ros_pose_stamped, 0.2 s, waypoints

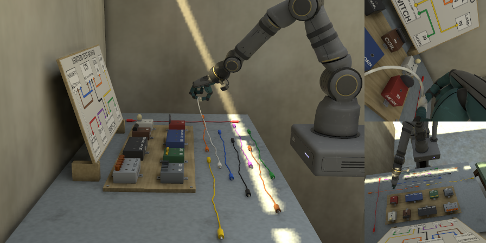R 483 -270 148, 4 -43 -90, 96 -23 15, 3, tips 15 28 90, 15 49 92, 5 37 53. Base. Camera 536 1273 470, 1 -97 -26, -100 -1 1
pose: {position: {x: 0.4830, y: -0.2703, z: 0.1478}, orientation: {x: 0.774, y: 0.594, z: -0.117, w: 0.186}}
gripper: {position: 0.0027}
thumb: {thumb_x: 0.0147, thumb_y: 0.0275, thumb_z: 0.0902}
index: {index_x: 0.0153, index_y: 0.0486, index_z: 0.0919}
middle: {middle_x: 0.0050, middle_y: 0.0371, middle_z: 0.0529}
base: {forward: 0.0000, left: 0.0000, turn_left: 0.000}

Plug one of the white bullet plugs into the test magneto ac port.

pose: {position: {x: 0.5130, y: -0.2001, z: 0.1481}, orientation: {x: 0.814, y: 0.562, z: -0.044, w: 0.140}}
gripper: {position: 0.0000}
thumb: {thumb_x: 0.0167, thumb_y: 0.0422, thumb_z: 0.0827}
index: {index_x: 0.0182, index_y: 0.0347, index_z: 0.0832}
middle: {middle_x: 0.0050, middle_y: 0.0371, middle_z: 0.0528}
base: {forward: -0.0001, left: 0.0000, turn_left: 0.000}
